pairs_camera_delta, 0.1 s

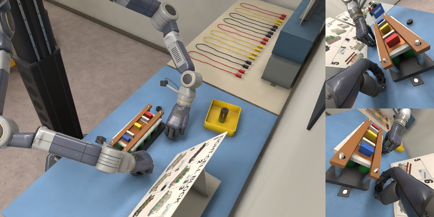R -87 227 977, -5 68 73, 77 -45 46, 18, tips 15 31 124, 24 63 125, 7 65 125, -10 41 65, -21 40 58. L 38 100 1103, -6 68 73, 41 -65 64, 20, tips 15 -28 124, 24 -63 126, 6 -63 125, -10 -40 66, -21 -39 59. Base. Camera 889, 5 -68 -73

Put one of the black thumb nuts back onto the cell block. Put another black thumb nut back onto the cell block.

R: position x=+0 y=+0 z=-1 grip=-16 thumb thumb_x=+1 thumb_y=+14 thumb_z=-4 index index_x=-1 index_y=-6 index_z=-1 middle middle_x=-1 middle_y=-7 middle_z=-2 ring ring_x=+0 ring_y=+0 ring_z=-3 little little_x=+1 little_y=+0 little_z=-2 | L: position x=+0 y=+0 z=+0 grip=-16 thumb thumb_x=+1 thumb_y=-11 thumb_z=-3 index index_x=-1 index_y=+5 index_z=-2 middle middle_x=+0 middle_y=+3 middle_z=-2 ring ring_x=+0 ring_y=+0 ring_z=-2 little little_x=+0 little_y=+0 little_z=-2 | base forward=+0 left=+0 turn_left=+0.0
